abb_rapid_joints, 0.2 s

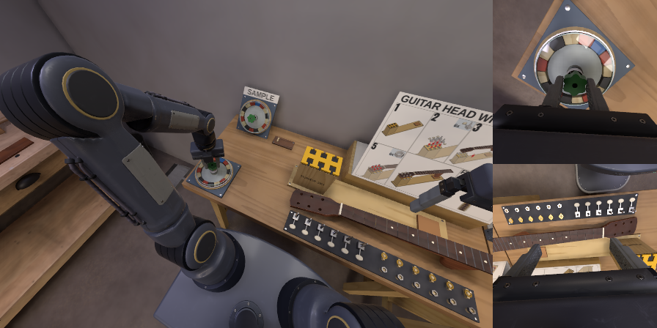R joints -21 -12 -6 98 -21 99 13, 297 -266 323, 0 0 -100, 0 100 0, 110. L joints 4 9 -15 122 -24 46 -149, 336 330 70, 0 0 -100, 56 -83 0, 36. Torso joints 506. Base. Camera 36 32 649, 51 25 -82, 44 -90 0
T_ROB_R: MoveAbsJ [-21.2,-11.6,-5.6,97.9,-20.6,98.8,13.5], vmax, fine, tool0;
T_ROB_R: g_MoveTo 110.0;
T_ROB_L: MoveAbsJ [4.0,8.6,-14.9,121.5,-23.6,45.9,-148.7], vmax, fine, tool0;
T_ROB_L: g_MoveTo 36.0;
Set_torso [506.0];
Set_base [0.0,0.0,0.0];

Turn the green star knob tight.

T_ROB_L: MoveAbsJ [4.0,8.7,-14.9,121.5,-23.6,45.8,-149.2], vmax, fine, tool0;
T_ROB_L: g_MoveTo 46.0;
Set_base [0.0,-0.2,0.0];
